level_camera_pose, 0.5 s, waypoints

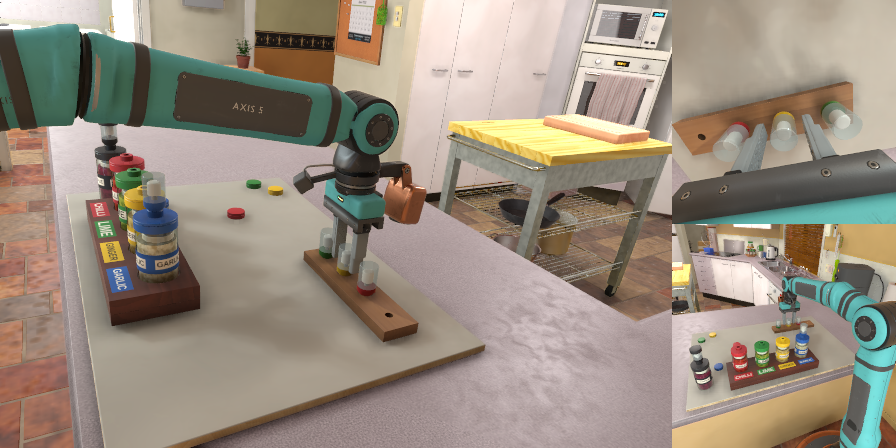R 53 372 724, 0 100 0, -48 0 88, 47. Camera 432, 4 40 92, 100 -9 0
R513593431500600500452500588047

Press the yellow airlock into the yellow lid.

R513593431500600500452500588008
